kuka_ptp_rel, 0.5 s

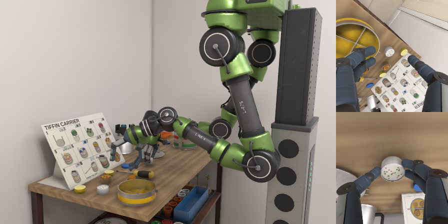R joints -20 19 80 -41 -98 -80, 601 -115 859, 17 2 -99, -13 99 0, 39, tips 0 -28 145, 12 25 146, -12 30 146. L joints 4 -28 141 -35 -55 -131, 419 312 992, 47 14 -87, 62 65 44, 59, tips 0 39 145, 12 -38 147, -12 -38 146. Torso joints 660. Base. Camera -274 1107 1342, 52 -84 -15, -85 -53 2

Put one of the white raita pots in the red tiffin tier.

R: PTP_REL {A1 10.01, A2 3.66, A3 1.85, A4 -0.22, A5 -1.91, A6 -6.32}
R: GRIP(24.1)
L: GRIP(59.4)
